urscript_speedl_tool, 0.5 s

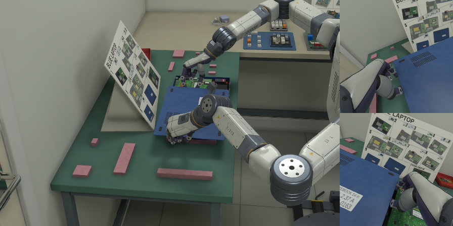R 52 863 1605, -13 94 -32, -99 -9 14, 16, tips 15 24 124, 15 68 125, 6 43 74, -10 40 66, -22 39 60. L 1 863 1256, -3 94 34, 99 8 -13, 17, tips 15 -24 124, 15 -69 125, 6 -43 74, -10 -40 66, -21 -39 59. Base. Camera 929, -2 52 85, 100 4 0

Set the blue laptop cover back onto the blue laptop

speedl(in_tool([-0.241, -0.004, -0.080, 0.00, 0.00, 0.00]), a=5) # right
rq_move(214) # right
set_thumb([-0.006, -0.001, 0.000]) # right
set_index([0.000, 0.000, 0.000]) # right
set_middle([0.001, 0.000, -0.002]) # right
set_ring([0.000, 0.000, -0.002]) # right
set_little([0.000, 0.000, 0.000]) # right
speedl(in_tool([0.238, 0.000, 0.093, 0.00, 0.00, 0.00]), a=5) # left
rq_move(213) # left
set_thumb([0.003, 0.000, 0.002]) # left
set_index([-0.001, -0.001, 0.002]) # left
set_middle([0.000, 0.000, 0.000]) # left
set_ring([0.000, 0.000, 0.000]) # left
set_little([0.000, 0.000, 0.000]) # left
set_base([0.000, 0.000, 0.000])
